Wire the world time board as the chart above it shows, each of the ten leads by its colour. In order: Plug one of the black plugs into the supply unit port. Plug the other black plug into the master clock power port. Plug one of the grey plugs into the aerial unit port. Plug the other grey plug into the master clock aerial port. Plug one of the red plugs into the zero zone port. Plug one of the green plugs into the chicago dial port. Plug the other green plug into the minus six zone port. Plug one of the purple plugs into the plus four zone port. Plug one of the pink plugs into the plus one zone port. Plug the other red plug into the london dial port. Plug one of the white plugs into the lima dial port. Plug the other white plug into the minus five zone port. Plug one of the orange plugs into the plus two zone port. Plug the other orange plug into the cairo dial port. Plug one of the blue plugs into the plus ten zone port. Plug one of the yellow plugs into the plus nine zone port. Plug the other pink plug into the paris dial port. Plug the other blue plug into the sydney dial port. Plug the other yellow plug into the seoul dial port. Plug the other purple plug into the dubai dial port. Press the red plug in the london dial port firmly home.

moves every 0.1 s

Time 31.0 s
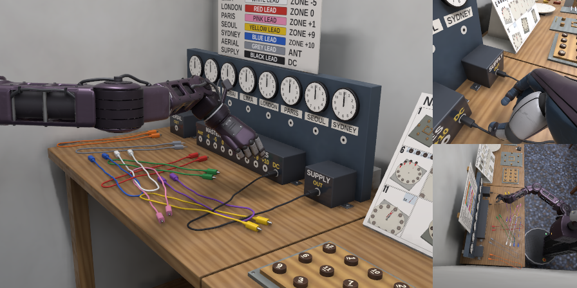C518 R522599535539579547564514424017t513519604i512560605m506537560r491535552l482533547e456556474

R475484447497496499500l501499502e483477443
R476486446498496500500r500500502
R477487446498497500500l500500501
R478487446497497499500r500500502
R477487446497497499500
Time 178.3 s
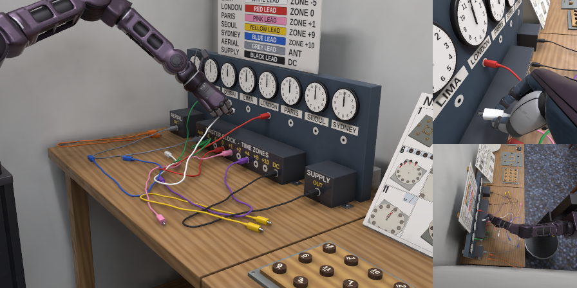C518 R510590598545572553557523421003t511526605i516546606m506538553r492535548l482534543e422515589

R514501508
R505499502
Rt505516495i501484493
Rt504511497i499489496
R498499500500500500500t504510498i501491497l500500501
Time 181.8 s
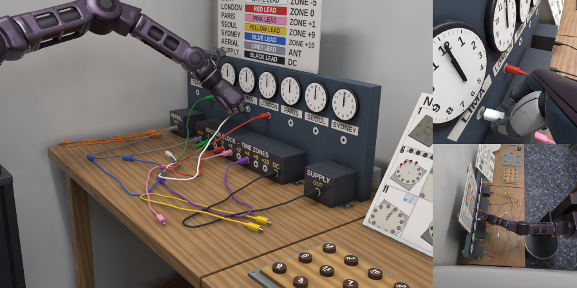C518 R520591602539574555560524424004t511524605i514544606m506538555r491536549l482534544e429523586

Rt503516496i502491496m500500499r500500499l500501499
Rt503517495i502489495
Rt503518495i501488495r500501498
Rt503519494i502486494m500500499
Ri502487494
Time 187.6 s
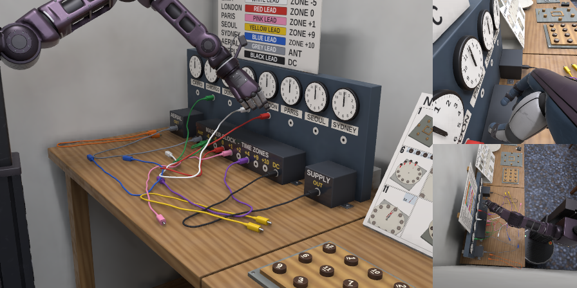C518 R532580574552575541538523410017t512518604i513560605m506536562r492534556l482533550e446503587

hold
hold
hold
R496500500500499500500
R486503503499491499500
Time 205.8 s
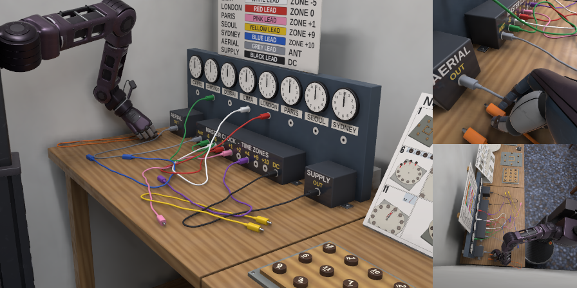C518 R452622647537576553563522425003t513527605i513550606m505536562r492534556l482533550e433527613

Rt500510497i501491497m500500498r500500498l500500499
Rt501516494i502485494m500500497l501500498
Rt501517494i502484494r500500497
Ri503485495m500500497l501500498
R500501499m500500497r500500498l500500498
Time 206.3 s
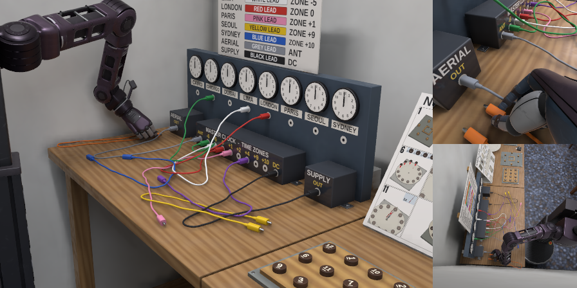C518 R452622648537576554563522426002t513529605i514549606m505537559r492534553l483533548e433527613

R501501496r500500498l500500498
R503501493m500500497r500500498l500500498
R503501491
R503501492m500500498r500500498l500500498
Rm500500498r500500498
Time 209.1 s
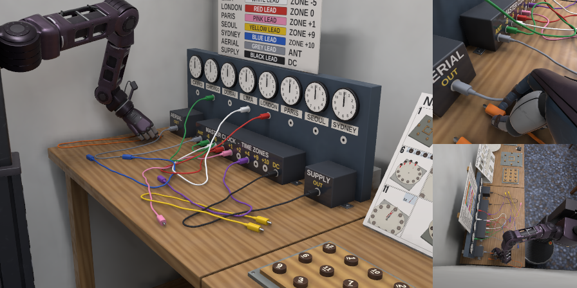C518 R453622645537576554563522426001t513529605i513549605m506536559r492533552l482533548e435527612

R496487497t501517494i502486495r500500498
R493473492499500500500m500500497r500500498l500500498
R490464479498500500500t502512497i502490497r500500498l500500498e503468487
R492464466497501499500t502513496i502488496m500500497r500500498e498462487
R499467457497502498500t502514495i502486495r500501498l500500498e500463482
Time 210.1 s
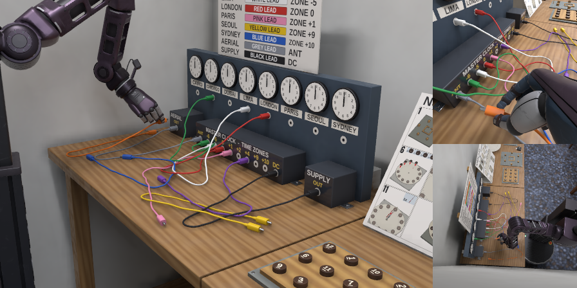C518 R461600613539579547561515423000t511531604i516550606m506538553r492535548l482535543e438500595

R532498451496502498500
R531499452497502499500r499501499
R531500452497502499500
R532501451496502498500
R532506453496502498500e515510486
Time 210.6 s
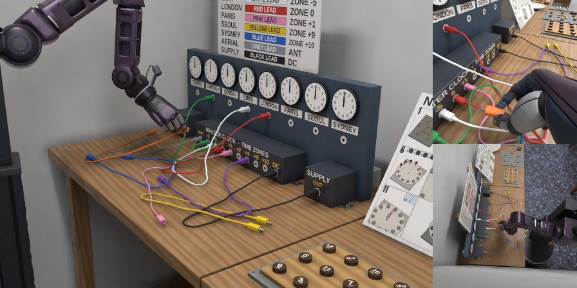C518 R479600585542581540559509420001t511531604i516550606m506538553r491536547l482535542e442498587

R531512455496502499500t505515494
R533512457497502499500
R536509458497502499500
R540510469496502499500
R542515484496502499500
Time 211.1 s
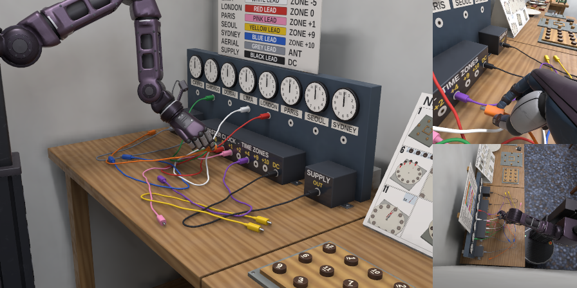C518 R496606567544583535557505418001t512531604i516550606m506538553r491536547l482535542e450506582

R533519507497502498500
R519521525497501498500e506525510
R506522529498501499500
R498520521499501500500t504511497i499489496
R496512511t504506498i498493497l500500501
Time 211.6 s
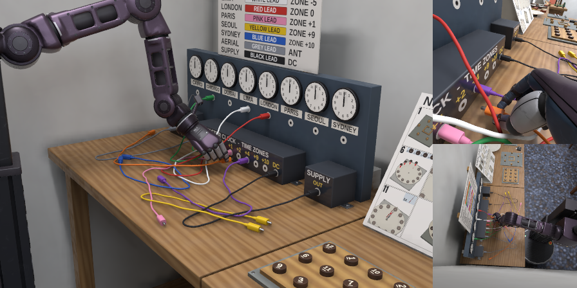C518 R506617575545584531555500417001t512531604i515550606m506538553r491536547l482535542e453518586

R497504504m500500501r500500501
Rt500508498i501492498
hold
hold
hold
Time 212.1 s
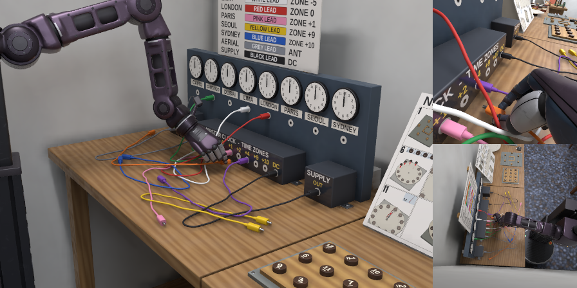C518 R505618576546584531555500417002t513530605i513551606m506538554r491536548l481535543e454519586

hold
R500500502
hold
hold
hold
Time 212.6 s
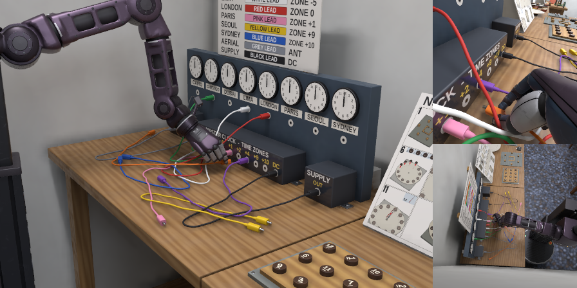C518 R506618576546584531555500417002t513530605i513551606m506538554r491536548l481535543e454519586

R502497502500497498500
R505496504502495496500
R506496506503494496500m500500501r500500501l501499501
R506496506503494496500
R505497505502496497500
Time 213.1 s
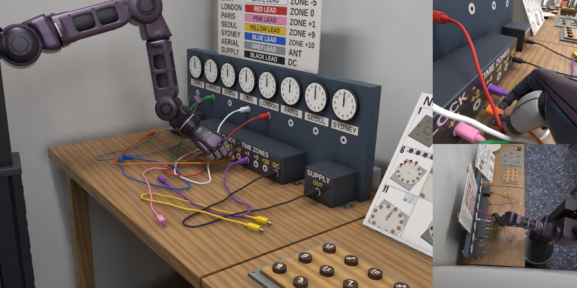C518 R509616579547580537562500422002t512530605i513551606m506538554r491536549l482534544e454519585

R505498504
R504499504
R504500504m500499501
R502500503
Rt500504499
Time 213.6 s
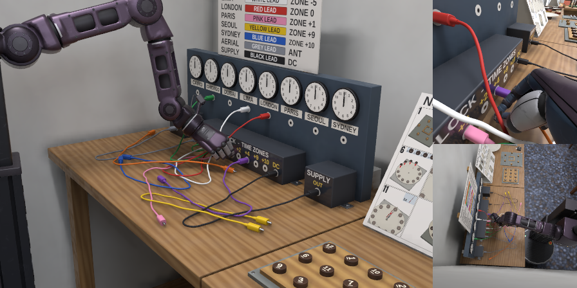C518 R511616580547579538563500422000t513535603i514545604m506537555r491536549l482534544e454520585

Rt501505498i501496498
Rt500501501i500499501m499500507r500498507l500499506
hold
Rt500501501i500498501
R498499499t500504500i501495499
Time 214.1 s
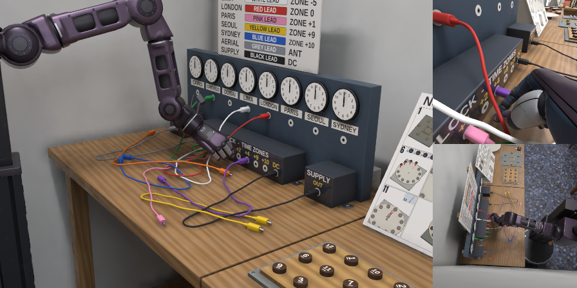C518 R511616580547579538563500422000t513535605i514545606m505537562r491534555l482533550e454520585

R496499497t500506500i501494499
R496499497i501494498
R497499499i500496499
Rt501510497i501492497r500500499
Rt502517495i502487495m500500497r500500497l501500498
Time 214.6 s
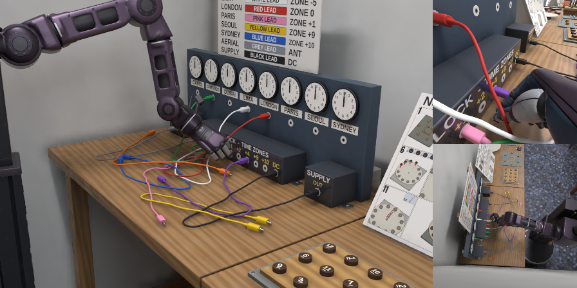C518 R510616580547579538563500422000t512536606i514544606m505537562r491534555l482533550e454520585

Rt502520493i503483493
hold
Rm501500497r500500498l501500498
Rr500500498
Rr500500498l500500498
Rm500500497r500500498l500500498
Rr500500498
Rr500501498l500501498
Rm500500497r500501498
Rr500501498l500501498
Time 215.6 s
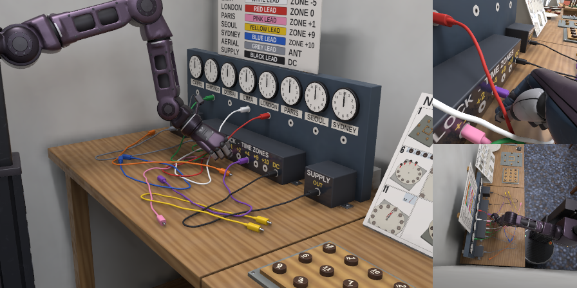C518 R510616580547579538563500422000t510536605i515542605m505538556r492534549l482534544e454520585

hold
Rm500500498r500501499l500501499
Rm500500498
Rr500501499
Rr500501499
hold
Rm500499499
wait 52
R498483500t504516494i502486494r500500501
R498467501t503504498i500497498m500500502l500500501
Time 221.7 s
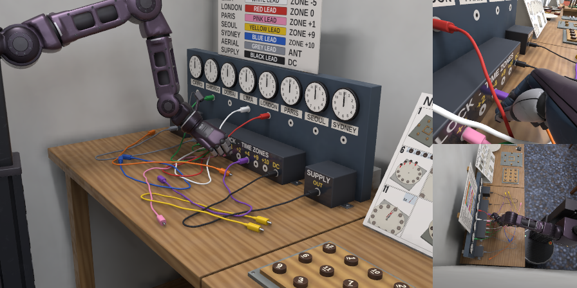C518 R510612580548579538563500422000t510536605i514542605m505538554r492536547l481535543e454518585

R498455501t502489500i498512501m500499505r500499504l500499503
R498455500t502483499i498517500m500499508r500498507l501498504
R499471500i499515500l501498506
Rm500499503
R500499500t500495500m500500502r500500502
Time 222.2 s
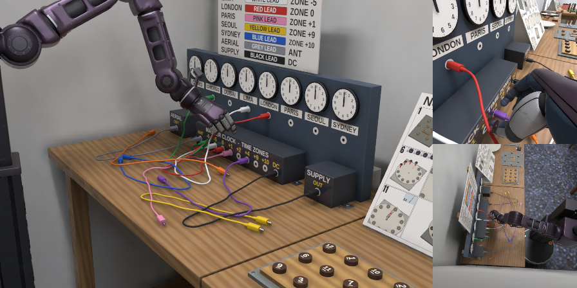C518 R510598580548579538563500422014t513521604i513559605m505537561r492534554l482533549e447504586

Rt500497500m500500501
Rt500497500r500500501
R498497500
R498491500e502493497
R499483500e502484497
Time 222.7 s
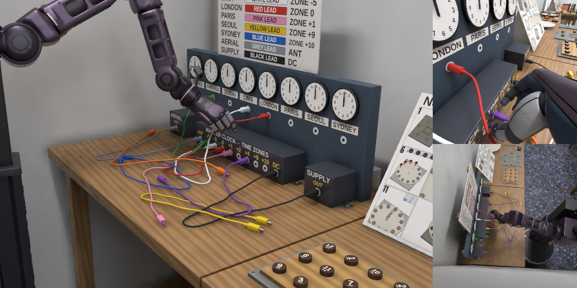C518 R510596580547579538563500422017t513518604i513560605m505537562r492534555l482533550e447503586

R499476500e501478499
R499472500e498475501
R499473500e498476501
R499477500e500479501
R499478501t500500501e501480500
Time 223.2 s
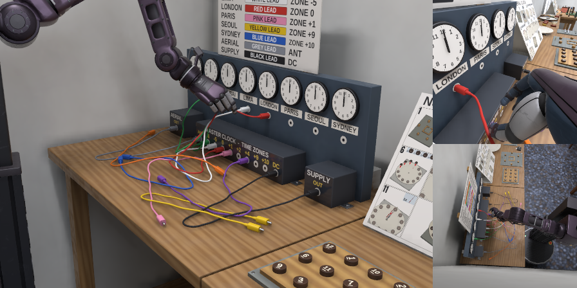C518 R510583580547579538563500422018t512518604i513560605m505537562r492534555l482533550e446490586

R499478501e501480500
R498479500t500501500e501481500
R498484500e503485500
R499491500e504492500
Re503499500
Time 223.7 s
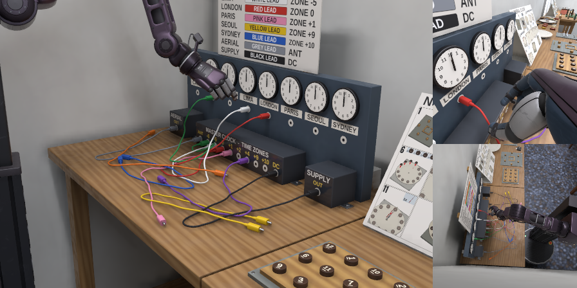C518 R510575580548579538563500422017t513519605i513560605m505537562r492534555l482533550e447481586

hold
hold
hold
hold
B501497500
B503488500
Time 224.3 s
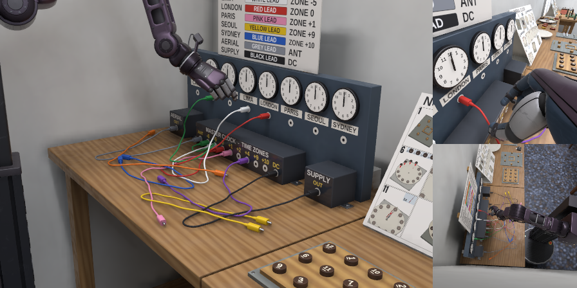C518 R510575580548579538563500422017t513519604i513560605m505537562r492534555l482533550e447481586

B505475500
B507465501
B508462501
B507466500
B505477500
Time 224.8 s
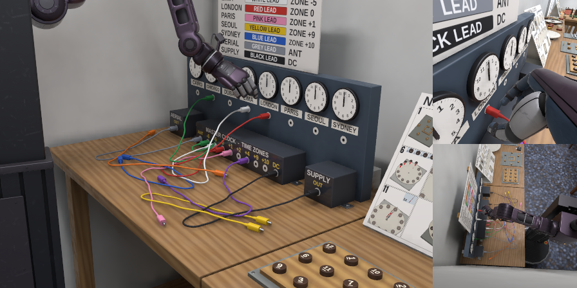C518 R524576589547580538563500422017t513519604i513560605m505537562r492534555l482533550e462482595

hold
hold
hold
hold
hold
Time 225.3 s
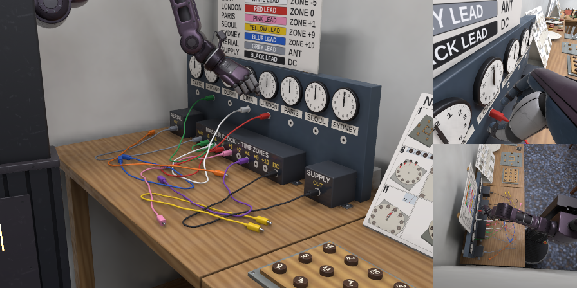C518 R526575591548579538563500422017t513519604i513560605m505537562r492534555l482533550e464481597

hold
hold
hold
hold
hold
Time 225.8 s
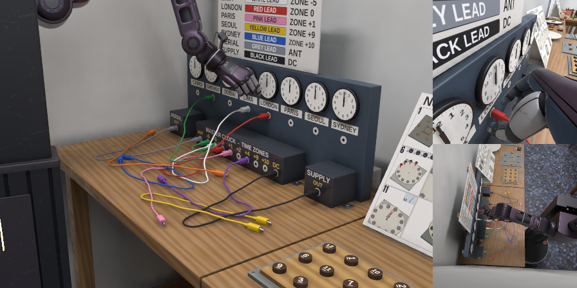C518 R526575591547579538563500422017t513519604i513560605m505537562r492534555l482533550e464481597

R497501499500501500500
R488506494500506500500
R478512488500513499500
R468519482500519499500
R462525479500524499500
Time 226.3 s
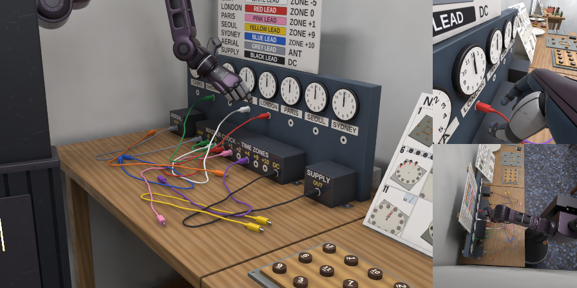C518 R519580586554579530549500413017t513519604i513560605m505537562r492534555l482533550e464484600

R459529477500526499500e510523503
R458531476500527499500
R458532476500527500500
R462534478500527500500
R474539487500526500500
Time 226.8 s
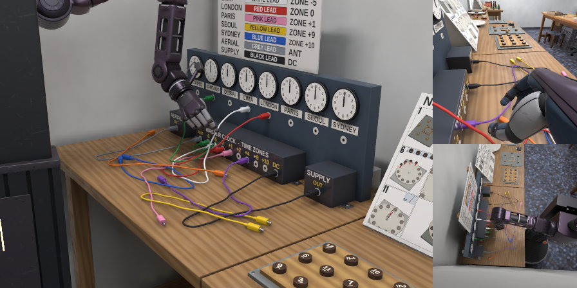C518 R499596573563578502504500400017t513519604i513560605m505537562r492534555l482533550e470498600

R488542495500522500500
R496538499500514500500
R498530500500506500500
R498516500
hold
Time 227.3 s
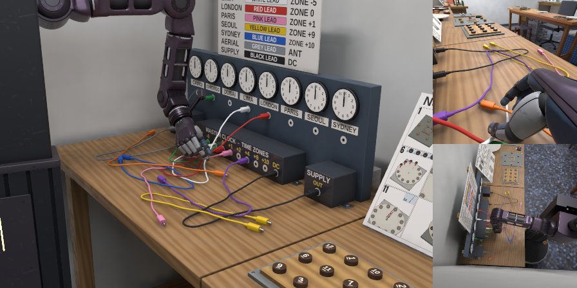C518 R496613572562578488482499402017t513519604i513560605m505537562r492534555l482533550e474516596

hold
Rt500501500
hold
R503501496500497499500t500502500i500498500
R509504486500490499500t500507499i500493499m500500499r500500499l500500499
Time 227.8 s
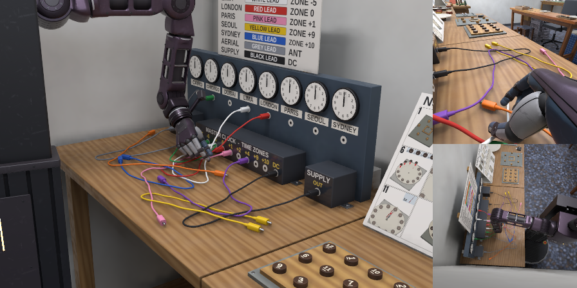C518 R497614571563577491485500401015t513520604i513559605m505537562r492534555l482533550e474516595

R512508479500484500500t500502500i500498500m499500500r499500500l500499500
R512510479500483500500t500507499i500494499m500500499r500500499l500500499
R508512485501486500500t500499500i500501500m500500501r500500501l500500501
R503514492501491500500
R500512497
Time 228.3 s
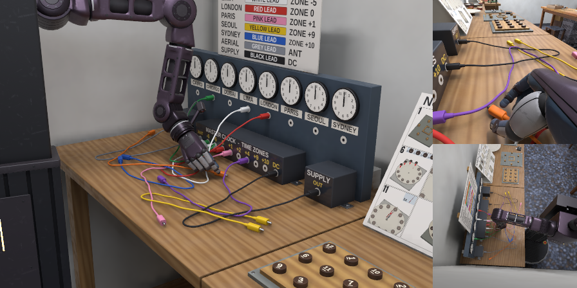C518 R501619563563578505508500400010t513524604i513556605m505536562r492534555l482533550e475522593

hold
hold
hold
R501500499t500504500i500497500
R504502499
R506503498i500497500
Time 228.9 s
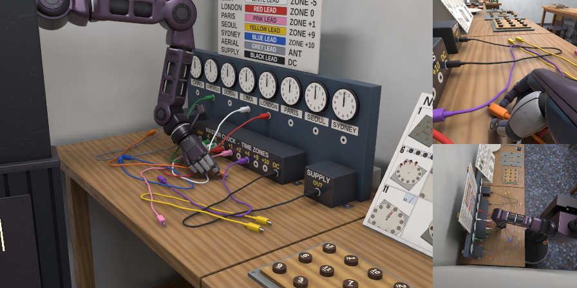C518 R502621563563578506509500400008t513525604i513555605m505537563r492534556l482533550e476524592

R505502498t500503500i500496500
R502501499t500503500
R500500500t500503500i500496500
Rt500499500i499500500
Rt500503499i500496499m500500499r500500499l500500499
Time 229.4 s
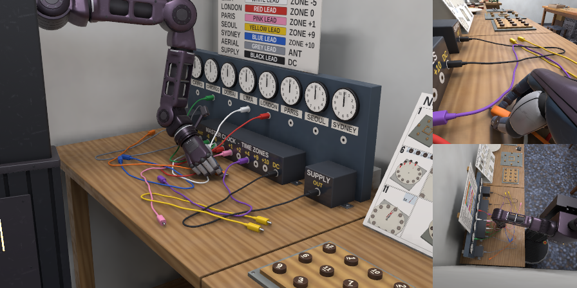C518 R504622563563578506508500400004t513527604i513552606m505537563r492534556l482533550e476525591

Rt500508497i501491497m500500497r500500497l501500498
Rt501511496i502489496
Rt500506498i501494498m500500497l501500498
Rt500503499i500496499m500500497r500500498l500500498
R499499500r500500498l500500498
